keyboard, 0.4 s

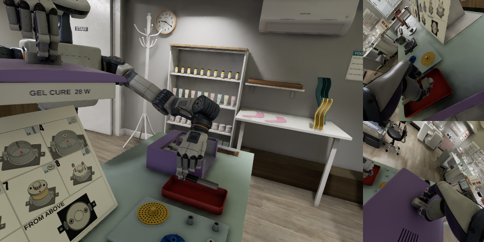R -275 7 431, 0 100 0, 70 0 -71, 12, tips 14 33 124, 22 59 125, 5 60 125, -10 43 56, -22 42 51. L 39 330 568, 0 100 0, 38 0 92, 12, tips 15 -27 124, 15 -64 125, 7 -45 63, -10 -43 55, -22 -42 51. Base. Camera 1199, 3 27 96, 100 -9 0

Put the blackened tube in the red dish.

R> x12 L> f31 x12
